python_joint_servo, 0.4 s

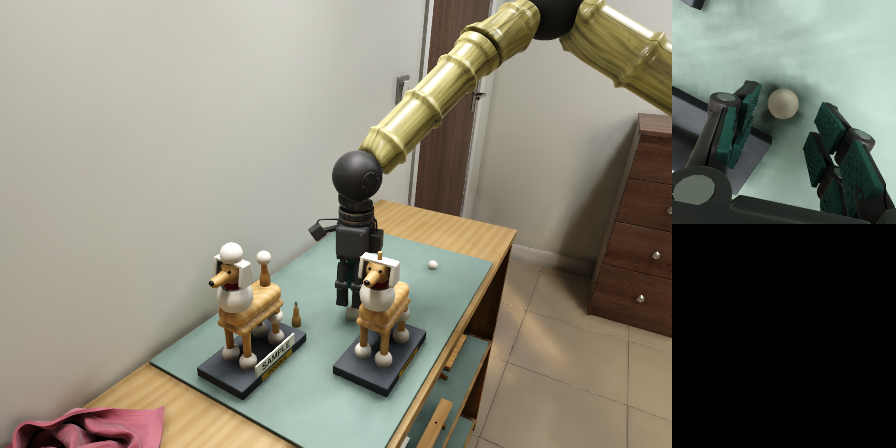R joints 126 27 29 93 129 53 48, 812 -238 73, -1 0 -100, -23 -97 0, 52. Torso joints 577. Camera 817 497 549, 4 -91 -42, -100 -5 2
arm.servo_j([2.199, 0.466, 0.505, 1.616, 2.253, 0.931, 0.835])
arm.gripper.move(0.052)
torso.move(0.577)

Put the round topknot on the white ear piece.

arm.servo_j([2.184, 0.464, 0.502, 1.617, 2.243, 0.913, 0.842])
